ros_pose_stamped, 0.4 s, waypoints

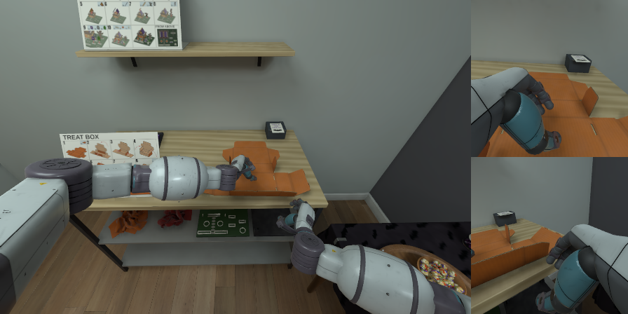R 566 -229 29, 61 25 -75, 60 -76 23, 60, tips 21 17 153, 30 98 155, 6 98 155. L 763 -89 68, 24 -57 -79, -97 -21 -15, 46, tips 21 -25 153, 30 -91 154, 5 -91 155. Base. Camera 128 -1 707, 76 -1 -65, -1 -100 0
right_pose: {position: {x: 0.5664, y: -0.2286, z: 0.0289}, orientation: {x: -0.870, y: -0.345, z: -0.352, w: 0.007}}
right_gripper: {position: 0.0604}
right_thumb: {thumb_x: 0.0212, thumb_y: 0.0173, thumb_z: 0.1531}
right_index: {index_x: 0.0297, index_y: 0.0979, index_z: 0.1545}
right_middle: {middle_x: 0.0062, middle_y: 0.0981, middle_z: 0.1546}
left_pose: {position: {x: 0.7625, y: -0.0890, z: 0.0684}, orientation: {x: 0.722, y: -0.610, z: 0.293, w: 0.146}}
left_gripper: {position: 0.0458}
left_thumb: {thumb_x: 0.0212, thumb_y: -0.0251, thumb_z: 0.1529}
left_index: {index_x: 0.0299, index_y: -0.0914, index_z: 0.1545}
left_middle: {middle_x: 0.0053, middle_y: -0.0913, middle_z: 0.1548}
base: {forward: 0.0000, left: 0.0000, turn_left: 0.000}

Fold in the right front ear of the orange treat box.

right_pose: {position: {x: 0.5678, y: -0.2302, z: 0.0282}, orientation: {x: -0.870, y: -0.345, z: -0.352, w: 0.007}}
right_gripper: {position: 0.0542}
right_thumb: {thumb_x: 0.0212, thumb_y: 0.0213, thumb_z: 0.1531}
right_index: {index_x: 0.0297, index_y: 0.0939, index_z: 0.1545}
right_middle: {middle_x: 0.0062, middle_y: 0.0941, middle_z: 0.1546}
left_pose: {position: {x: 0.7607, y: -0.0906, z: 0.0527}, orientation: {x: 0.722, y: -0.610, z: 0.293, w: 0.146}}
left_gripper: {position: 0.0461}
left_thumb: {thumb_x: 0.0213, thumb_y: -0.0253, thumb_z: 0.1529}
left_middle: {middle_x: 0.0054, middle_y: -0.0915, middle_z: 0.1549}
